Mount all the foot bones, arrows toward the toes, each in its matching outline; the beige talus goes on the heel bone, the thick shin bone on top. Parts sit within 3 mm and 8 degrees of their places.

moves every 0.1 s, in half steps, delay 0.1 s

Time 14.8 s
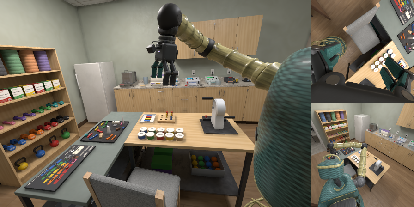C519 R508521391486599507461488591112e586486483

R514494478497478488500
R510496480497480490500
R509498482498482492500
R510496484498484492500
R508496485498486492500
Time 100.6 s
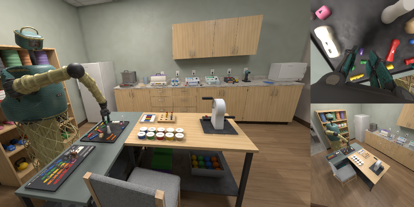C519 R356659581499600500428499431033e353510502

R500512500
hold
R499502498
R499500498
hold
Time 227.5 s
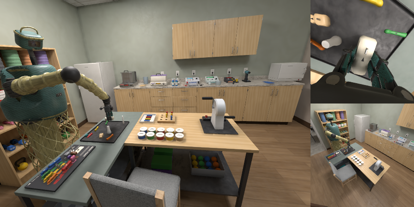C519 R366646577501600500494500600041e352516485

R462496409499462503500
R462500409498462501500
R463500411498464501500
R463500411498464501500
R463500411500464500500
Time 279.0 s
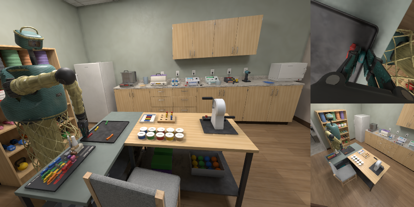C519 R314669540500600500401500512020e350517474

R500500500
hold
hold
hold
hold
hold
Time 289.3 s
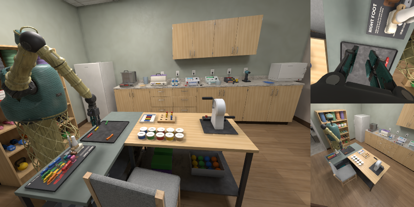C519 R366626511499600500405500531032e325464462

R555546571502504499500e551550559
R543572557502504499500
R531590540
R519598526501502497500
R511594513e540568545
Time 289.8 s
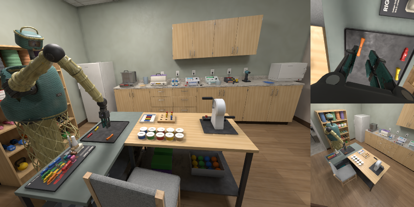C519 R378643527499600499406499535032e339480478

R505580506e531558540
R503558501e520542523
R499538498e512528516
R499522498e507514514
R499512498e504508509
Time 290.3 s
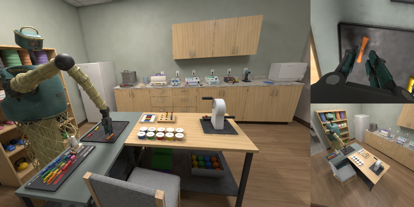C519 R379661529500600500406500535032e347494486

R500504500e502502504
R500502500e501502502
Re500500504
hold
hold
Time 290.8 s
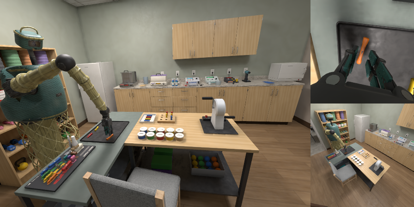C519 R379662529500600500406500535032e348495488

hold
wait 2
R500514500
R502530499
R502538499
R500536500500502500500
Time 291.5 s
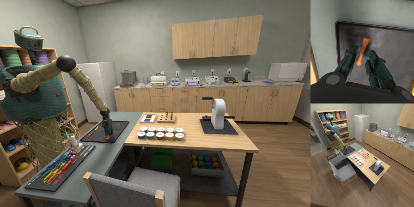C519 R380665528500600500406500535032e349498488

R500526500
R498514501500500500500
R500506500
hold
hold
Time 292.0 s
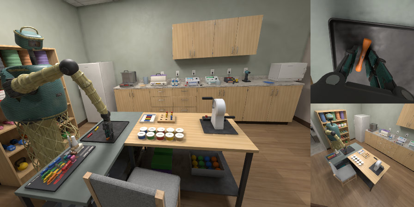C519 R380671528500600500407500536032e350504489

R498498501500500500468
hold
hold
R500500500
R500498500
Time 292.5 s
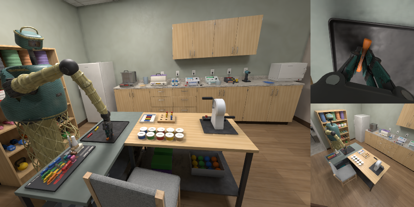C519 R380671528500600500407500536014e350503489

R500488500
R500478500
R500470500e492474497
R500466500
R501472502
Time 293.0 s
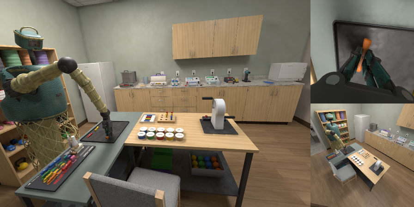C519 R380666528500600500407500536014e349500489

R500480500
R498490501
hold
hold
hold
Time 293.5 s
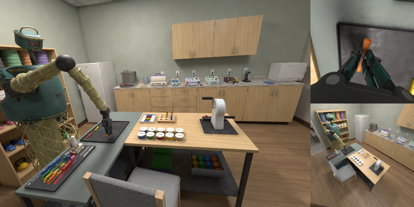C519 R380662528500600500407500536014e348496487

R499484498500502500500
R497466495500504500500
R492454484500514500500
R485452474500524500500
R481460465500530500500e479452493
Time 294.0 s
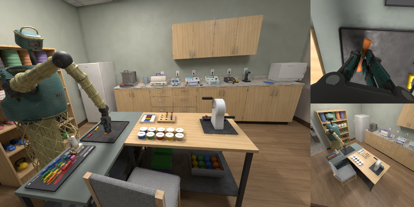C519 R378655526500600500410500543014e345491485

R476472460501534502500e482460495
R475484459501536502500e485468496
R477490458500536500500e487474500
R476496456498536501500e490480503
R477498458498538501500e492482506
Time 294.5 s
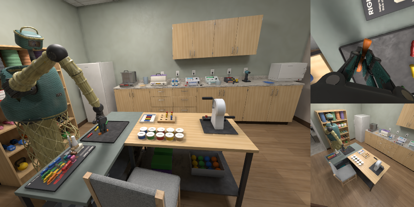C519 R372649515500600501429500570014e341480484

R476498460498538501500
R475500459498536501500
R476500456500536500500
R477500458500536500500
R477498458500536500500
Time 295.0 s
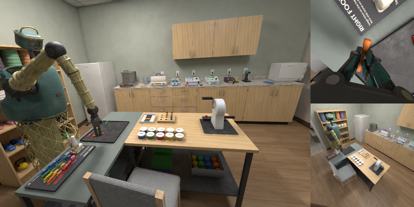C519 R365649503500600500458500591014e338476485

R475500459498536501500
R475500459500538500500
R477498458500538500500
R477498458500536500500
R477500458498536501500
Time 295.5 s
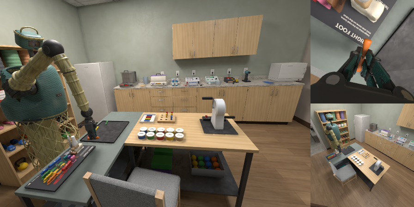C519 R358649491500600500493500600014e337473483

R477500458498536501500
R475500459500536500500
R475500459500536500500
R477500458500536500500
R477498458500538500500
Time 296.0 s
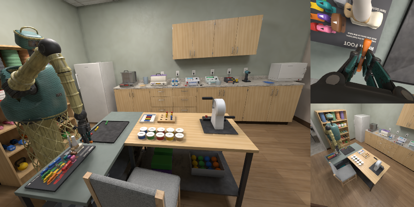C519 R352649480500600500528500596014e335472478

R475498459498538501500
R475500459498536501500
R477500458500536500500
R477500458500536500500
R476500456500536500500
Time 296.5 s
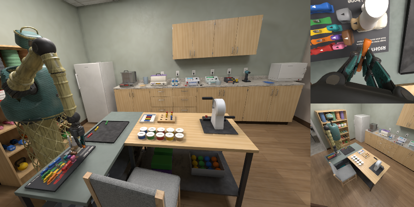C519 R345649468500600500560500580014e332472470

R476498460500536500500
R476498460498538501500
R477500458498538501500
R477500458500536500500
R477498458500536500500
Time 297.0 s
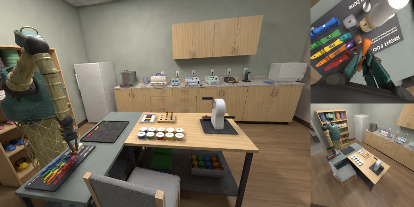C519 R338649456500600500584500554014e329471461

R477498458499536498500
R475500459498536501500
R476502460498536501500
R477506458500538500500
R477510458500538500500
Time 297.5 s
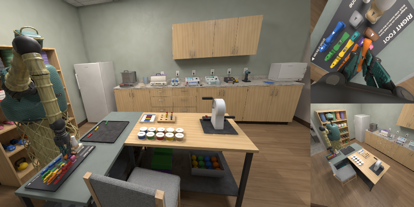C519 R332649445500600500598500522014e324471451

R477518458500534500500
R480524463500532500500
R485530474499526498500
R489532481497516499500e516532492
R493528490498508501500e518528500
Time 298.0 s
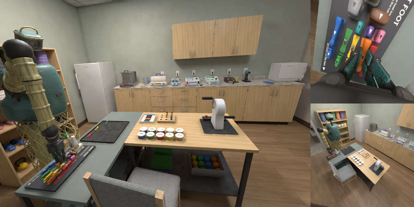C519 R326656435500600500600500492014e321477440

R499518498e512520501
R498508501e505510502
Re503502501
hold
hold
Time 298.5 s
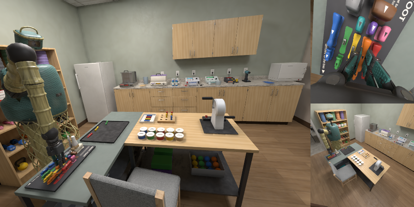C519 R326659434500600500599500490014e323481440

hold
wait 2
R501500502
R500504500
R500506500
R500506500
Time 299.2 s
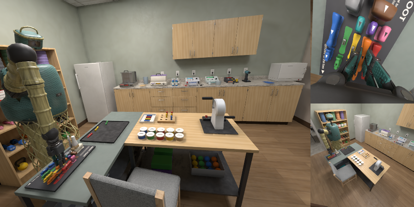C519 R326660434500600500600500490014e324482440

R500506500
R500506500
R501506502
R499506503
R498504501e504506503
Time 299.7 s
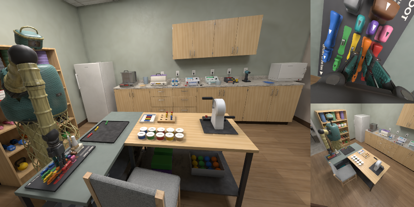C519 R326662434500600500600500490014e325484440

R500504500e503506501
R501506502e504506500
R501506502e505506502
R501504502e503506501
R500504500e503506501
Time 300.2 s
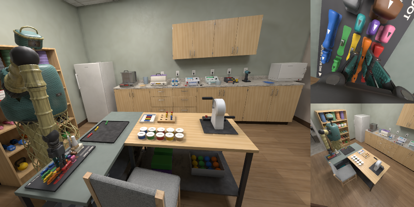C519 R326664434500600499600500490014e326485440

R500498500e499500498
hold
hold
R501500502
hold
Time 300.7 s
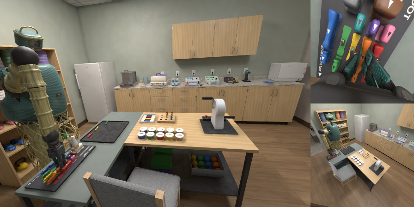C519 R326664434500600500600500490014e326485440

hold
R498500501502500499510
R498500501502500499508
hold
R498496501
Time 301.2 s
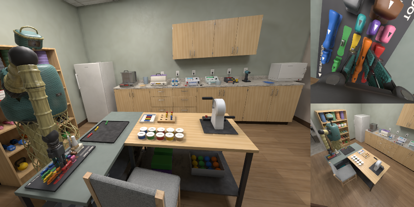C519 R326664434500600500600500490022e325486439

R498482501
R499462503
R499438503
R499416507498498501500
R502402517498490501500
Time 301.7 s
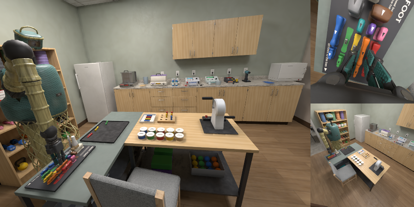C519 R326653434500600500600500490022e321478439

R502400532500482500500
R503412547501474502500
R505430560501468502500
R506452566501464502500
R507470568500462500500
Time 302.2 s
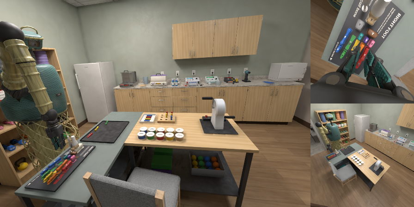C519 R327630446501600500599499513022e309455448

R508484570500462500500
R507492568501462502510
R507498568501464502500
R507500568500464500500
R505500569500462500500
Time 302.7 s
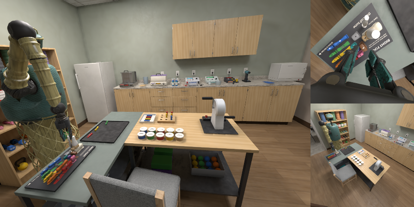C519 R329627464500600500588500547032e313450464

R505500569500462500500
R506500566502462499500
R506500566503464501500
R506500566501464502500
R506500566500462500500
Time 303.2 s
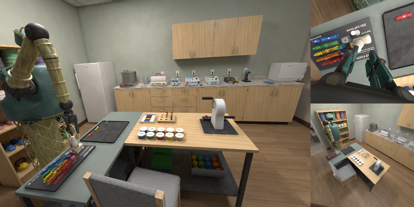C519 R331627483500600500566500575032e319449482

R505498569502462499500
R505498569502464499500
R506500566500464500500
R506500566500462500500
R507500568502462499500
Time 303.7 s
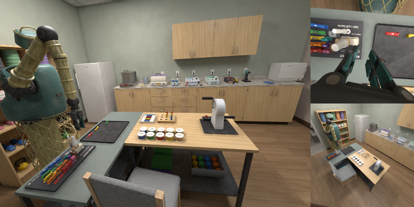C519 R333627502500600499535501594032e322449500

R507500568502464499500
R506500566501464502500
R506500566501462502500
R508500565502462499500
R506500566502464499500
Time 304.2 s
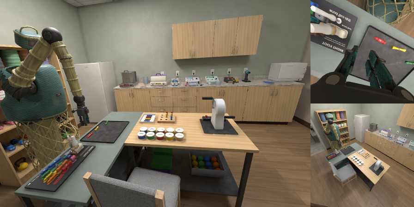C519 R335627520500600500499500600032e322450510

R505498569500464500500
R506500566500464500500
R508500565500462500500
R507500568502462499500
R507500568503464501500
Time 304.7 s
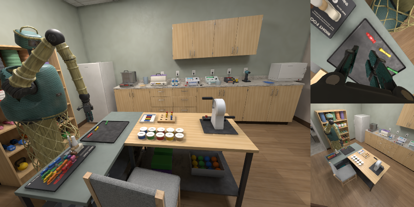C519 R337627539500600499464501593032e324452514

R506500566501464502500
R508500565500462500500
R506500566502462499500
R505500569502464499500
R505500569500464500500
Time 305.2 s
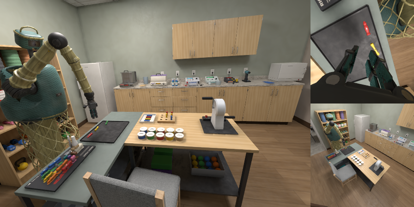C519 R338627557500600500433500574032e329458511

R506500566500462500500
R508500565501462502500e518528509
R506500566501464502500e518528514
R505500569502464499500e518530514
R507502568502464499500e519532515
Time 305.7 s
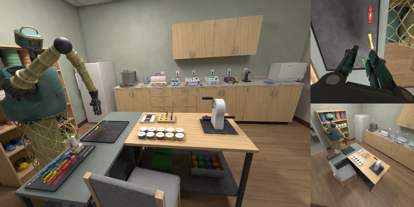C519 R340627576499600499411500546032e334466514

R506504566500464500500
R506512566500462500500
R506524566502462499500
R507542568502464499500
R507560564500466500500e533580535
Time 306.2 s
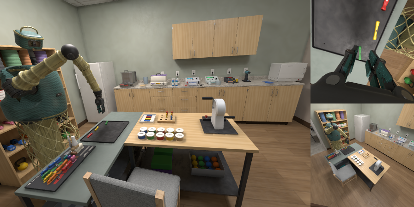C519 R343631594500600500401500512032e340477520

R503578552500472500500e539600525
R503590538502478499500e532596529
R503590523502486499500e529600515
R500580513502492499500e530604488
R500562504e525592474
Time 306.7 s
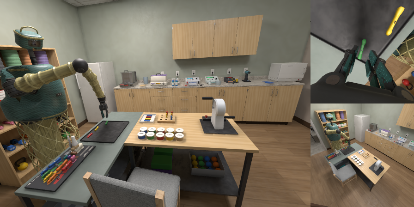C519 R344653606499600499401499490032e349503527

R500542500e519574466
R500524500e513552471
R500514500e507532479
R500506500e504516489
Re501506497
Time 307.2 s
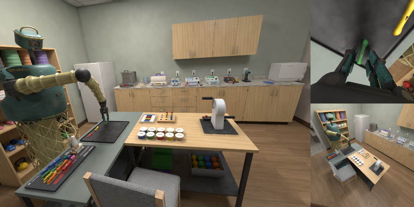C519 R344662606499600500401499489032e354521520

hold
hold
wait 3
R499514498
R496530497500498500500
R496536497
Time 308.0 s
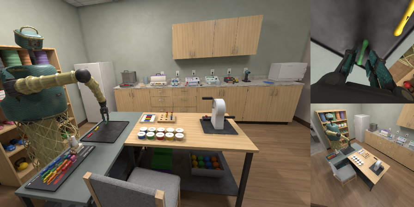C519 R344663606500600500401500489032e354523520

R499534498
R500524500
R499514503
R500506500
R500502500
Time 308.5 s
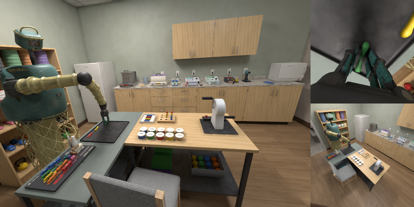C519 R343671606500600500401500489032e355528522

hold
R500500500500500500469
hold
hold
hold
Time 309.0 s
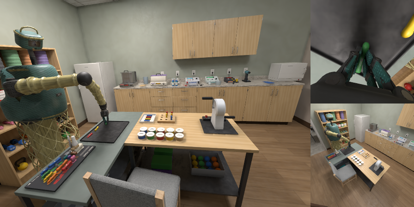C519 R344671606500600500401500489014e355529522

R498498501
R498488501
R500478500
R500470500
R500466500
R500472500
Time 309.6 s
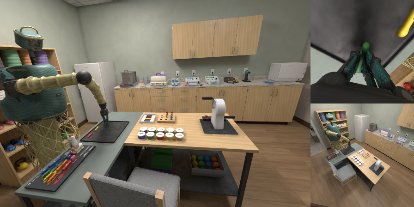C519 R343667606500600500401500489014e354525521

R500480500
hold
hold
R500500500
hold
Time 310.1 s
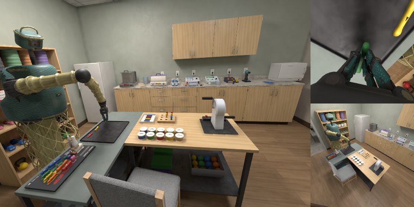C519 R343663606500600500401500489014e354522519

R500496500
R500482500
R499464498
R498440492
R497422484
R494412470500502500500
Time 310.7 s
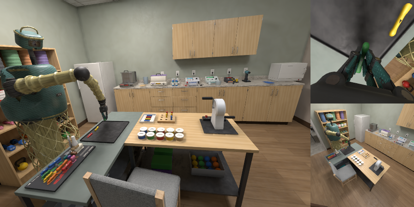C519 R343655605500600500401500489014e354516517

R491410453
R488418435498504501500
R485434418498506501500
R482450409501506502500
R481466402499506503500
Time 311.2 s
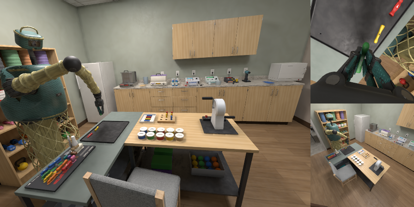C519 R340632590501600500400501492014e349497499

R482480395498506501500
R481490393498506501500
R479496394498506501500
R480500392498506501500
R480502392498506501500
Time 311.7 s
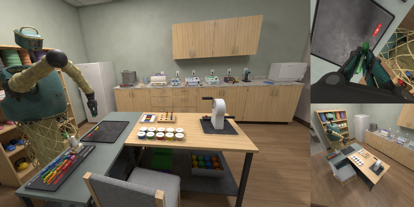C519 R335626562500600500400500497014e342487474

R479502394498506501500
R480500396498506501500
R482498395498506501500
R481500393498506501500
R479500394498506501500
